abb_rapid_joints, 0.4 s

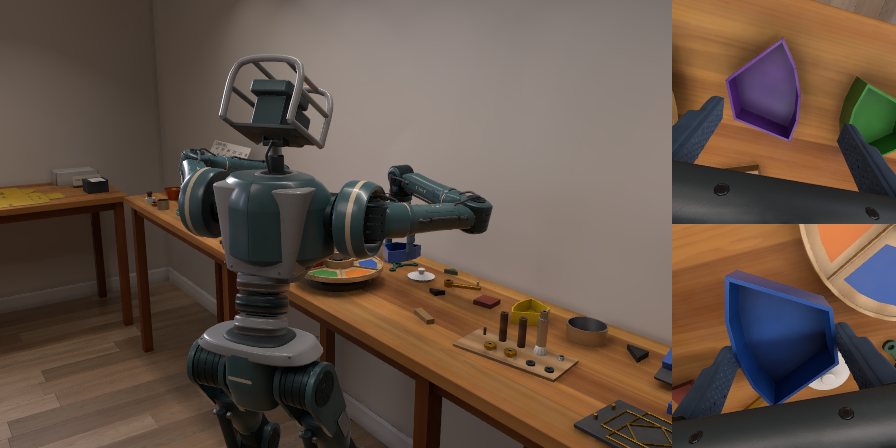R joints 84 41 -76 103 -92 101 -89, 455 -173 1008, -1 -1 -100, 50 87 -1, 84. L joints 104 44 -112 81 102 -80 4, 538 281 972, 0 0 -100, 49 87 0, 101. Torso joints 406. Base. Camera -1247 -729 1530, 88 40 -25, 41 -91 0
T_ROB_R: MoveAbsJ [84.3,41.2,-76.1,102.8,-91.9,101.3,-89.1], vmax, fine, tool0;
T_ROB_R: g_MoveTo 84.5;
T_ROB_L: MoveAbsJ [104.0,43.6,-112.3,80.6,102.1,-79.8,4.3], vmax, fine, tool0;
T_ROB_L: g_MoveTo 100.7;
Set_torso [405.8];
Set_base [0.0,0.0,0.0];

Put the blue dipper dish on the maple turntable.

T_ROB_R: MoveAbsJ [88.2,25.5,-79.0,88.4,-92.1,100.5,-125.3], vmax, fine, tool0;
T_ROB_R: g_MoveTo 74.7;
T_ROB_L: MoveAbsJ [104.1,43.6,-112.3,80.6,102.2,-79.9,4.3], vmax, fine, tool0;
Set_base [-0.1,-0.1,0.0];
